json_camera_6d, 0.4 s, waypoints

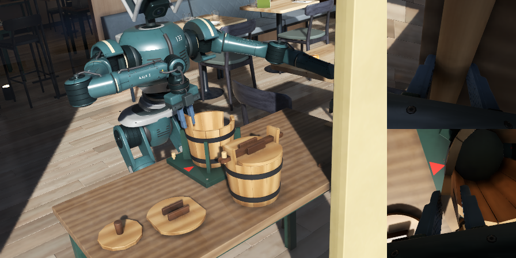R -19 -22 1442, 20 87 46, 79 -42 45, 24. L 590 -7 1677, 11 91 41, -81 32 -49, 41. Base. Camera 756, -11 -91 -41
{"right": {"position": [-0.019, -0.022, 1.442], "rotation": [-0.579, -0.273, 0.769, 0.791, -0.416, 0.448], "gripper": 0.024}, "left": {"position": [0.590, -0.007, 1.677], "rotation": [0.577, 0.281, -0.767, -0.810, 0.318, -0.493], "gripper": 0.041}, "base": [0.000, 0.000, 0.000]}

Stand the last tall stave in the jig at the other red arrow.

{"right": {"position": [-0.026, -0.052, 1.426], "rotation": [-0.579, -0.271, 0.769, 0.790, -0.418, 0.448], "gripper": 0.024}, "left": {"position": [0.571, -0.082, 1.642], "rotation": [0.547, 0.283, -0.787, -0.831, 0.294, -0.472], "gripper": 0.032}, "base": [0.000, 0.000, 0.000]}
